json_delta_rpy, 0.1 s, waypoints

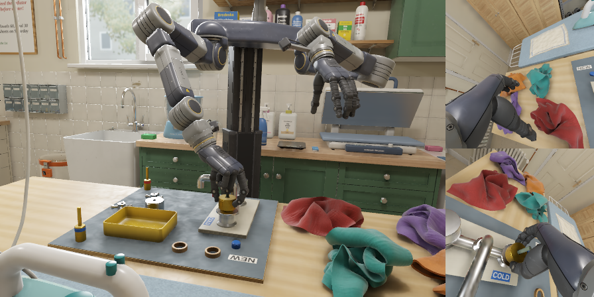R 525 -269 87, 0 0 -100, 67 74 0, 37, tips 15 21 124, 23 73 125, 6 73 125, -10 41 57, -22 41 51. L 546 -17 310, 0 0 -100, -100 0 0, 96, tips 15 12 123, 21 -106 124, 4 -106 125, -13 -107 122, -28 -104 102. Base. Camera 1223 -492 352, -94 28 -18, 28 96 3

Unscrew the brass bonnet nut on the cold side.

{"right": {"position": {"x": 1.3, "y": 1.0, "z": -0.1}, "rotation": {"roll": 0.4, "pitch": -0.3, "yaw": 29.3}, "grip": 0.25, "thumb": {"thumb_x": 0.6, "thumb_y": 16.7, "thumb_z": -3.5}, "index": {"index_x": -0.7, "index_y": -7.5, "index_z": -1.3}, "middle": {"middle_x": 0.1, "middle_y": -6.9, "middle_z": -2.7}, "ring": {"ring_x": -0.5, "ring_y": 0.5, "ring_z": -0.4}, "little": {"little_x": 0.7, "little_y": -1.2, "little_z": 1.2}}, "left": {"position": {"x": -0.5, "y": 0.4, "z": 0.5}, "rotation": {"roll": -0.1, "pitch": -0.1, "yaw": 0.0}}, "base": {"forward": -0.4, "left": 0.3, "turn_left": 0.0}}
